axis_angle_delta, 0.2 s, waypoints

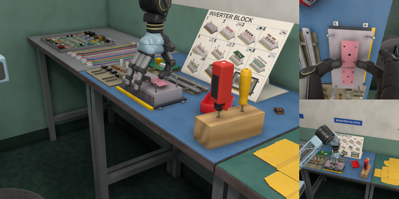R 626 -291 59, 0 0 -100, -100 10 0, 36, tips 0 -31 158, 30 95 176, 0 28 160, -30 94 176. Base. Camera -87 -1140 457, 58 71 -40, 78 -63 0

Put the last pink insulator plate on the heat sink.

position: 0.0 0.0 -1.0; rotation: 0.18 -0.90 0.40 0.7; gripper: 2.1; thumb: 0.0 0.6 -0.3; index: 0.0 0.0 0.0; middle: 0.0 -1.1 -0.4; ring: 0.0 0.1 0.0
base: 0.0 0.0 0.0
